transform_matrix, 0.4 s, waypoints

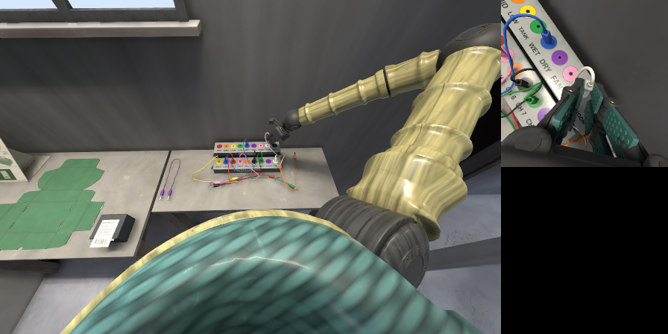R 642 -489 151, 47 9 -88, 19 -98 0, 13. Base. Head -30 54. Camera 113 -38 836, 50 -29 -81, -51 -86 0
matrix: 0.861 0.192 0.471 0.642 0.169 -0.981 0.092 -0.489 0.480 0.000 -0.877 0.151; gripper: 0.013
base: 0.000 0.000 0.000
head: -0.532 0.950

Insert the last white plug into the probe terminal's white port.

matrix: 0.867 0.192 0.460 0.642 0.169 -0.981 0.090 -0.489 0.469 0.000 -0.883 0.129; gripper: 0.000
head: -0.529 0.948
